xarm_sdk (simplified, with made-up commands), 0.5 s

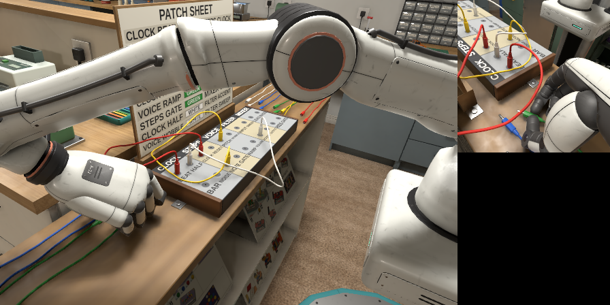R 606 258 5, 20 -37 -91, -89 -46 -1, 0, tips 25 53 154, 26 78 156, 9 61 97, -14 57 86, -30 56 78. Base. Camera 234 579 421, 40 -76 -51, -87 -50 6
arm.set_servo_cartesian([605.7, 257.7, 4.9, -179.6, -24.8, -62.8])
arm.set_gripper_position(0)
arm.move_thumb(24.7, 52.7, 154.2)
arm.move_index(26.2, 78.3, 156.0)
arm.move_middle(9.3, 61.5, 96.6)
arm.move_ring(-13.6, 57.2, 86.4)
arm.move_little(-29.7, 56.5, 78.0)
base.move(0.0, 0.0, 0.0)

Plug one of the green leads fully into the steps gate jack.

arm.set_servo_cartesian([601.2, 265.7, 26.6, -179.7, -24.8, -62.7])
arm.set_gripper_position(2)
arm.move_thumb(24.6, 55.7, 153.7)
arm.move_index(26.2, 76.6, 156.0)
arm.move_middle(9.3, 62.3, 96.9)
arm.move_ring(-14.6, 59.0, 85.2)
arm.move_little(-29.1, 56.5, 77.9)
